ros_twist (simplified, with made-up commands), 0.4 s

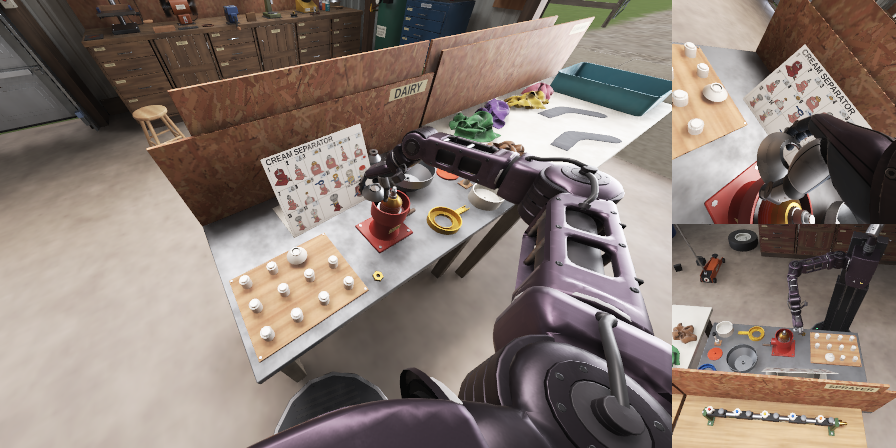R 554 -284 230, -8 -5 -100, 82 57 -9, 57, tips 13 4 105, 20 76 105, 5 71 105, -9 36 47, -18 35 42. Base. Head -18 50. Camera 124 -27 679, 61 -20 -77, -31 -95 0

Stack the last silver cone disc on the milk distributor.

twist: {linear: {x: 0.057, y: -0.179, z: -0.013}, angular: {x: 0.01, y: 0.00, z: -0.18}}
gripper: {position: 0.042}
thumb: {thumb_x: 0.000, thumb_y: 0.000, thumb_z: 0.000}
index: {index_x: 0.000, index_y: 0.000, index_z: 0.000}
middle: {middle_x: 0.000, middle_y: 0.000, middle_z: 0.000}
ring: {ring_x: 0.000, ring_y: 0.000, ring_z: 0.000}
little: {little_x: 0.000, little_y: 0.000, little_z: 0.000}
cmd_vel: {linear: {x: 0.000, y: 0.000}, angular: {z: 0.000}}
head: {pan: 0.00, tilt: 0.00}
